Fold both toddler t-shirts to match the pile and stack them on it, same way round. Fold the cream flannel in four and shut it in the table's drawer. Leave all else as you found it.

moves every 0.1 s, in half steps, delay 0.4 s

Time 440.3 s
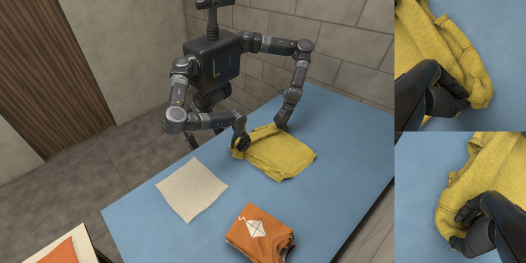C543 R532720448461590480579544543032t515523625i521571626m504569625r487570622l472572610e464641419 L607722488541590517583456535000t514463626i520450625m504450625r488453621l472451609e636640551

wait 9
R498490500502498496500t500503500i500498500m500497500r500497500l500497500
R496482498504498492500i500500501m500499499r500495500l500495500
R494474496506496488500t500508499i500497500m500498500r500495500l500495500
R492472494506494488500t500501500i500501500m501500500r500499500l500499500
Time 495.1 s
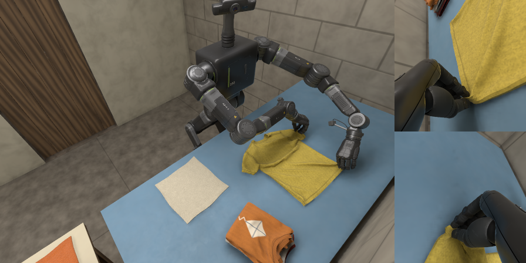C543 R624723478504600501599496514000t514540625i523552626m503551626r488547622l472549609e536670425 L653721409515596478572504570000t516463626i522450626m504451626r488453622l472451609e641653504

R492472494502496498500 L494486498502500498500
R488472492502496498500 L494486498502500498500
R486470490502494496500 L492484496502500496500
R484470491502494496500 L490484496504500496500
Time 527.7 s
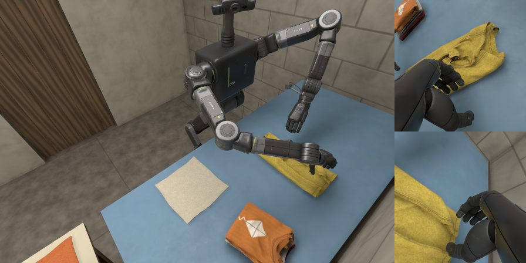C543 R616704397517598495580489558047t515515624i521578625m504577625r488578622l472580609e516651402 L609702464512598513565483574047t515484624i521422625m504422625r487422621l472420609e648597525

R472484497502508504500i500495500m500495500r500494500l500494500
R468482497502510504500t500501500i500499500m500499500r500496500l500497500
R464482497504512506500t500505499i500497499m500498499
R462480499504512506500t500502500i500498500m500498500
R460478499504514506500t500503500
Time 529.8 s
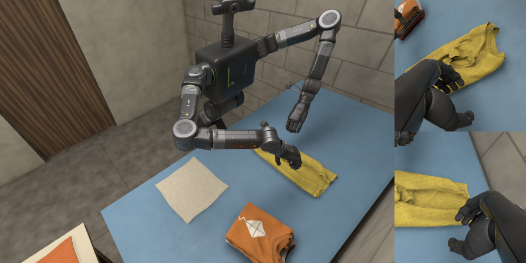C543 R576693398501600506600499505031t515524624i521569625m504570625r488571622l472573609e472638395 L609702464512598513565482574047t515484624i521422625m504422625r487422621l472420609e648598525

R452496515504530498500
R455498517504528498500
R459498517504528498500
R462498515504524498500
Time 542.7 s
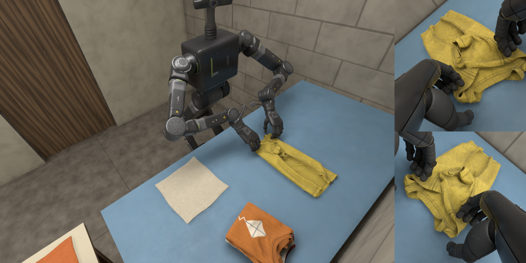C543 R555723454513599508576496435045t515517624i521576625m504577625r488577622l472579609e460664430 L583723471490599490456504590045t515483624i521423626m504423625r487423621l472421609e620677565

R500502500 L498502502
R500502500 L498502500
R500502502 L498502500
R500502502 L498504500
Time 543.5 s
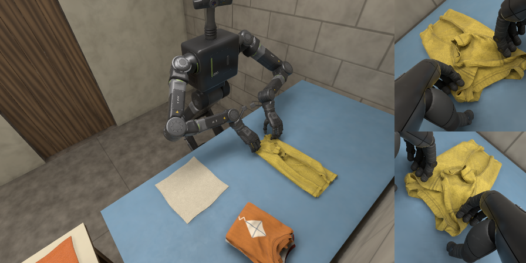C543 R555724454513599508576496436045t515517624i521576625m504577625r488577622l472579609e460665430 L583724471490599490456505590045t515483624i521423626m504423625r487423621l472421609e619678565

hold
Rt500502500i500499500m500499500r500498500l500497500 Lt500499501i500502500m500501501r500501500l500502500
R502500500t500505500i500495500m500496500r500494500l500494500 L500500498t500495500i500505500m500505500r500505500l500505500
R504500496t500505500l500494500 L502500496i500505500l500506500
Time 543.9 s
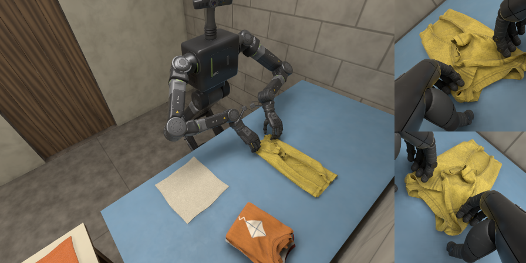C543 R555724454513599508576495435045t515517624i521576625m504577625r488577622l472579609e460665430 L583724471490599490456505590044t515483624i521423626m504424625r487423621l472421609e619678565

R506500494t500504500i500496500m500496500r500494500l500494500 L504500494t500495500i500506500m500506500r500505500l500505500
R506500494t500504500i500496500m500496500r500494500l500494500 L504500494t500496500i500506500m500505500r500505500l500505500
R506500494i500496500m500496501r500494500l501495500 L504500492i500506500m500505500l500505500
R508498494t500504500i500496500m500497501r500494500l501495500 L504500492t500496500i500506500m500505500r500505500l501505500
R508500494t500504500i500496500m500497501r500494500l500495500 L504500492t500496500i500506500m500505500r500505500l501505500
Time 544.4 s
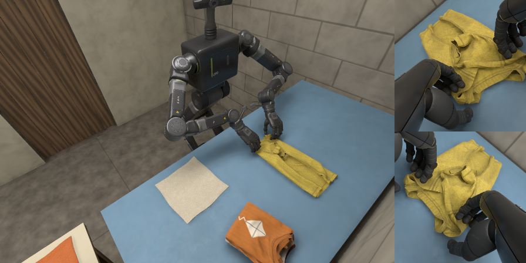C543 R556724453513599508576496436036t515521624i521572625m504572625r488571622l472572609e460665430 L583724470490599490456505590035t515478624i521428626m504428625r487428621l472427609e619678565

R508500494t500504500i500496500m500496500r500494500l500496500 L504500492t500496500i500506500m500505500l500505500
R506500494t500504500i500496500m500496501r500494500l500496500 L504500492t500496500i500506500m500504500r500505500l500505500
R506500494t500504500i500496500m500497501r500494500l500495500 L504500492t500495500i500506500m500504501r500505500l500505500
Rt500505500i500496500m500497501r500494499 L504500496t500495500i500506500m500504501l500505500
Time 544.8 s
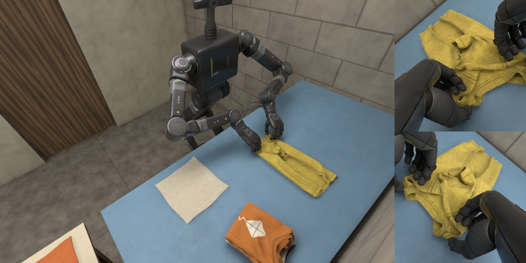C543 R557724452513599508576496436026t515526624i521566625m504566625r488563622l473565609e461665430 L584724468490599490456505590024t515474624i521436626m504435625r487434621l473433609e619678564

R502500498t500505500i500496500m500497501r500494499l500495500 L502502498t500495500i500507500m500504501r500505500l500505500
Rt499505500i500496500m500497501r500494500l500495500 L500502500t500495500i500507499m500504500r500505500l500505500
Rt499505500i500496500m500496501l500495500 Lt500495500i500508499m500505500r500505500l500505500
Rt499506500i500496500m500496500r500495500l500495500 Lt500494499i500507498m500505500r500505500l500505500
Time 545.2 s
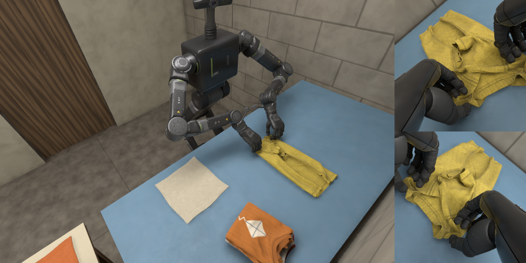C543 R559724451513599508576496436016t516530624i521561625m504560624r488555622l472560609e462664430 L585724467490599490456505590012t515469624i521443626m504441625r487439621l472439609e619678563

R500502502t500506500i500495500m500495500l500495500 Lt500493499m500505500r500505500l500505500
Rt500506500i500495500m500495500l501495500 Lt500494499m500505500r500505500l500505500
Rt500507500i500494500m500495500 Lt500492498m500501499r500506500
R498502502t500509499i500493499m500497500 Lt501485495i499507497m500503498
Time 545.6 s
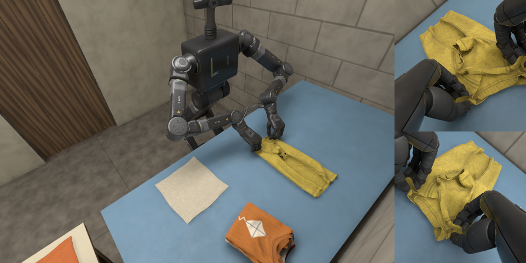C543 R559724451513599508576495436006t515535625i521557625m504556625r487549622l472554609e462664430 L585724467490599490456505590003t515466625i521449626m504446625r487445622l472446609e619678562

Rt500504499i500492498m500500499 Lt502479492i498511496m501505497
Rt501512496m500496499 Lt502479493
Rt502520494i499491497m500494498
Rt503525491i499489496m500493498
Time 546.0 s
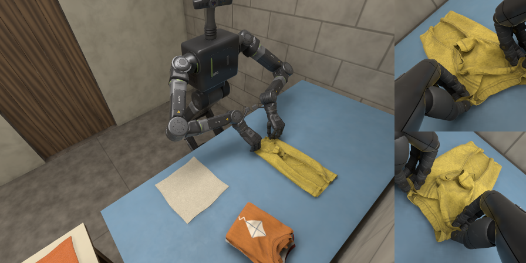C543 R559724451513599508576495436002t515537626i521554627m504553626r487547622l473549609e462664430 L585724467490599490456505590002t515465625i522449626m504446625r487452622l472450609e619678562

hold
Rt502524491i498488495m501494497
Rt502524491
Rm501493497 Li499512495
hold
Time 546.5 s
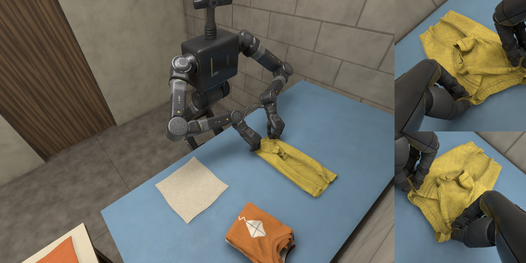C543 R559724451513599508576495436000t515538626i522552626m503552626r487547622l473549609e462664430 L585724467490599490456505590001t515464625i520449626m504447625r487453622l472451609e619678562

R500498500 L500496502
R500490498498500500500 L502490500498500500500
R502482496496500498500 L504480498
R502474494496500496500 L506474498496500498500
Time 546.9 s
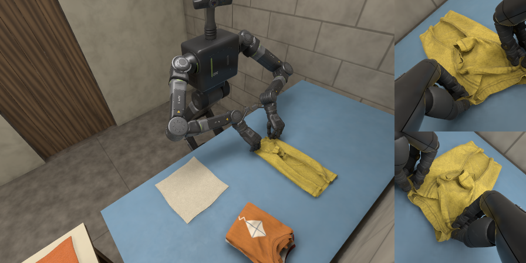C543 R559724451513599508576495436000t514538626i520553626m504552626r487547622l473549609e462664430 L585724467490599490456505590001t515464625i520449626m504447625r487453622l472451609e619678562

R502470492496500496500 L506470498496500498500
R504468492496500496500 L506470498496500498500
R506466492496498496500 L508466496496500498500
R506464492496498496500 L508464496494500496500
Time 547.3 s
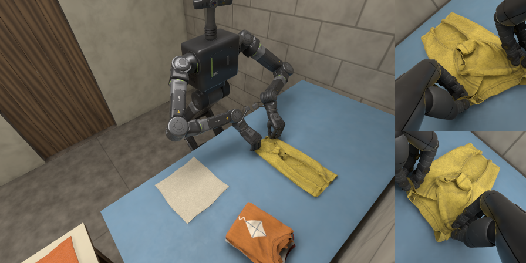C543 R559721450514599507576494436000t514539626i520553626m504552626r487547622l473549609e462663430 L585721466490599488456506590001t515463625i519448626m504447625r487453622l472451609e620677563

R506462492496500496500 L508462494494500496500
R506462492496500494500 L506462494494500498500
R506458490496500494500e500478492 L508460492494500498500
R508456488496500496500 L508458492494500498500
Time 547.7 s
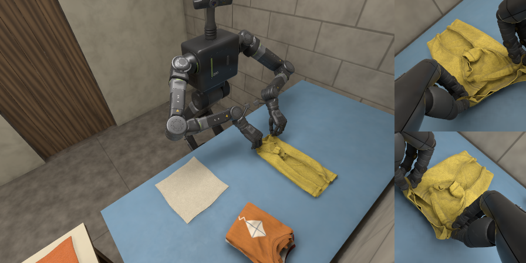C543 R560715448516599504577490436000t514539626i520553626m504552626r487547622l473549609e461661429 L587715465492599485456510589001t515463625i519448626m504447625r487453622l472451609e621675563

R510456488498500496500 L510456490496500498500
R512454488498500496500 L510456490496500498500e512480488
R512454488496500496500 L512452488496500496500e512478486
R512452486496500496500 L512452486494500496500e510480486
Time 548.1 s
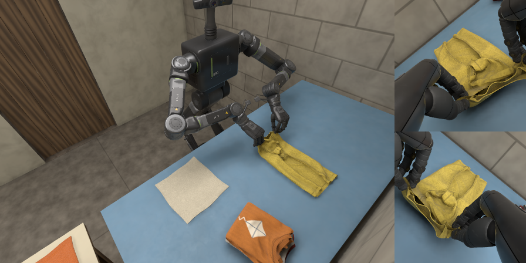C543 R562707446519598501576486437000t514539626i520553626m504552626r487547622l473549609e461657427 L589707463493598481456514589001t515463625i519448626m504447625r487453622l472451609e622673562

R514450486496500496500 L511450484
R513450484496500494500 L512452486494500498500
R513448484496500494500 L514450486494500496500
R513448482496500494500 L513448484494500496500
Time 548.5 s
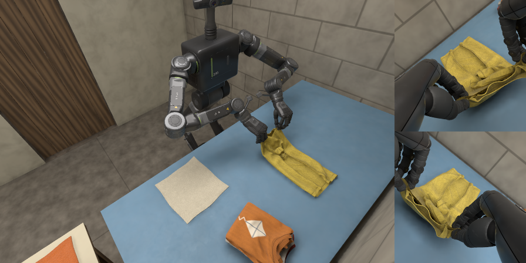C543 R564698443522598499576482437000t514539626i520553626m504552626r487547622l473549609e462654426 L591698460495597478456518588000t515463625i519448626m504447625r487453622l472451609e625669559

R513446482496500496500e508470492 L513448484494500498500
R513446482496500496500e508468492 L513446484494500498500
R515444484496500496500 L515446484496500496500
R515444484496500496500 L515444484496500496500
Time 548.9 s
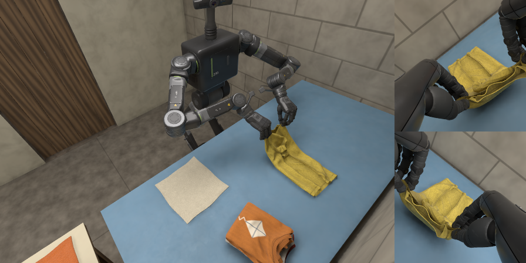C543 R567688439525597496575478438000t514539626i520553626m504552626r487547622l473549609e463650424 L594689457497597475457522588000t515463625i519448626m504447625r487453622l472451609e626666557

R515444482498500496500 L515446484496500498500
R515442480498500496500 L515444482494500498500
R515444482498500496500 L515444482e507470480
R515444482496500496500 L515444482496500498500e507468480
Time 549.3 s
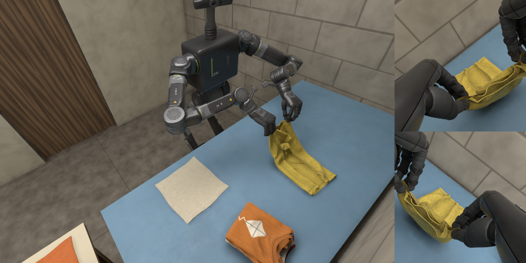C543 R570678435528596494574475438000t514539626i520553626m504552626r487547622l473549609e465644423 L597679453498596472457525587000t515463625i519448626m504447625r487453622l472451609e627661553

R515444482496500496500 L515444482496500498500
R515442480496500496500 L515444480496500498500
R515442480498500496500e512468498 L515444482496500498500
R515442482498500496500 L515444484496500496500
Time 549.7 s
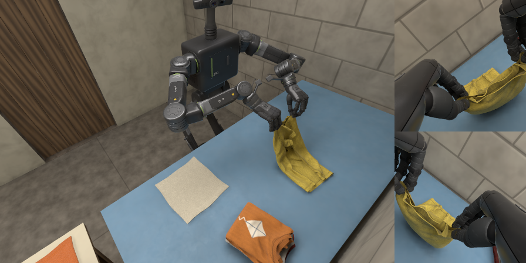C543 R574667431530595492574472439000t514539626i520553626m504552626r487547622l473549609e467639422 L600668449499595469458528586000t515463625i519448626m504447625r487453622l472451609e629656550

R515442484498500496500 L513442484494500498500
R514442486496500496500 L512444486496500498500
R512442486496500496500 L510444488496500498500
R510444486496500496500 L510442490496500498500
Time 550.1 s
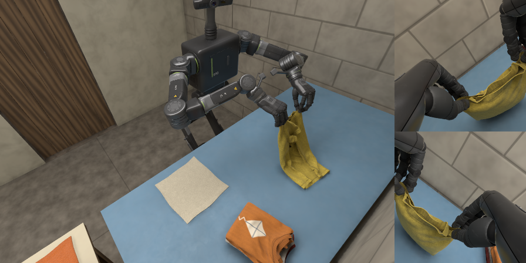C543 R577656426532594491573469439000t514539626i520553626m504552626r487547622l473549609e469634421 L604658445501594466458531585000t515463625i519448626m504447625r487453622l472451609e629651546

R510444488498500496500 L510442490496500498500
R510442488498500496500 L510444490496500498500
R510442490498500496500e512470502 L508444490496500496500
R510444490496500496500e510470502 L508446492496500498500
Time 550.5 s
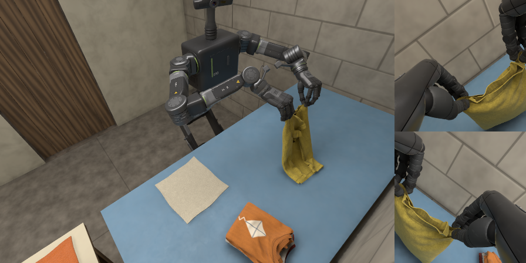C543 R580645423534593489572466440000t514539626i520553626m504552626r487547622l473549609e471629421 L606647442502593464459534585000t515463625i519448626m504447625r487453622l472451609e629646542

R508444490 L506446492496498498500
R508446490498500496500 L506446494496498498500
R506448492498500496500 L504448496496500498500
R506450494 L504448496496500498500e500468492
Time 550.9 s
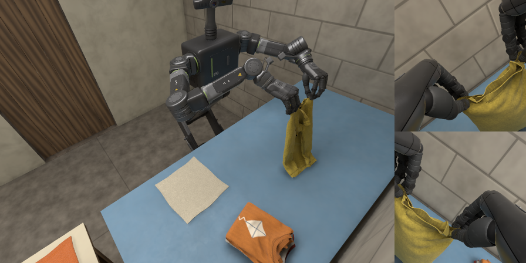C543 R582634420537592487572463441000t514539626i520553626m504552626r487547622l473549609e474624422 L608636439503592462459536584000t515463625i519448626m504447625r487453622l472451609e629640539

R504450498496500498500 L502452498496500498500
R502450500 L502452500
R500452502498500496500 L500454502498500498500
R498454502 L500456502498500498500
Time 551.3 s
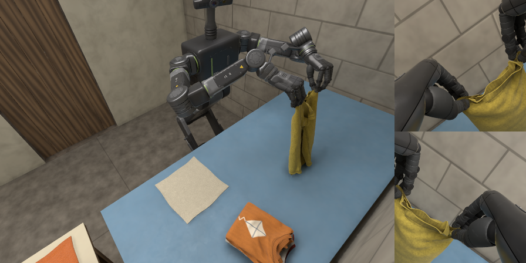C543 R584623418538591486571461441000t514539626i520553626m504552626r487547622l473549609e476619422 L609625437504591459459539582000t515463625i519448626m504447625r487453622l472451609e628635536

R498458502 L498456502
R498458502498500500500 L498458502
R498462502 L498462502
R498462502498500498500e504474506 L498466502498500500500
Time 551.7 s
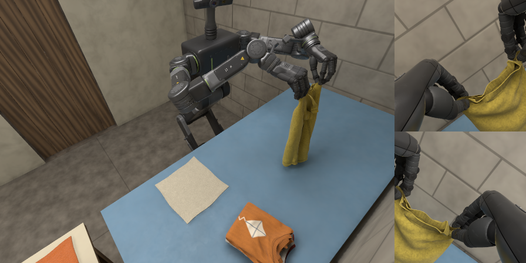C543 R584614418540590485570459442000t514539626i520553626m504552626r487547622l473549609e477615423 L610617437505591458459540582000t515463625i519448626m504447625r487453622l472451609e628629535

R498466502e506476506 L500466502
R498468504 L498468502
R498470504 L498470504
R498474502 L498474504
